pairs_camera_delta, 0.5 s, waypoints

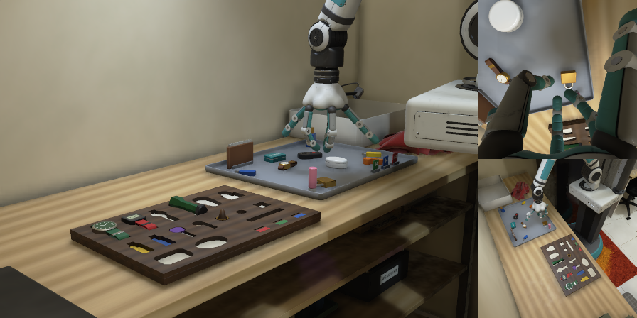R 203 -34 1394, 0 97 24, -43 22 -88, 27, tips 0 -23 146, 113 -37 129, 12 17 146, -12 17 146, -111 -36 130. Base. Camera 1179, -1 -97 -24

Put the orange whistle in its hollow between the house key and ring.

position x=+130 y=-7 z=+157 rotation rx=+0.2 ry=-7.6 rz=-2.2 grip=+2 thumb thumb_x=+0 thumb_y=-1 thumb_z=+0 index index_x=+0 index_y=+0 index_z=+0 middle middle_x=+1 middle_y=+1 middle_z=+0 ring ring_x=-1 ring_y=+1 ring_z=+1 little little_x=-1 little_y=+0 little_z=-1
